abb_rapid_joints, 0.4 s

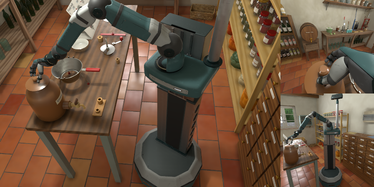R joints 63 52 88 -11 54, 425 -624 294, 61 -13 -78, -22 -98 -1, 53, tips 15 8 124, 21 77 125, 4 75 125. Torso joints 870. Base. Camera 829 414 1186, -52 -41 -75, -57 82 -5
MoveAbsJ [62.5,51.5,88.4,-11.0,53.5], vmax, fine, tool0;
g_MoveTo 52.9;
Set_thumb [15.1,7.9,124.1];
Set_index [21.3,76.9,125.3];
Set_middle [4.1,74.6,125.1];
Set_torso [870.2];
Set_base [0.0,0.0,0.0];

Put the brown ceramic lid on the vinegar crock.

MoveAbsJ [62.9,49.2,89.9,-10.2,53.3], vmax, fine, tool0;
g_MoveTo 52.5;
Set_thumb [15.2,12.2,124.0];
Set_index [21.3,81.0,125.2];
Set_middle [4.1,81.2,125.0];
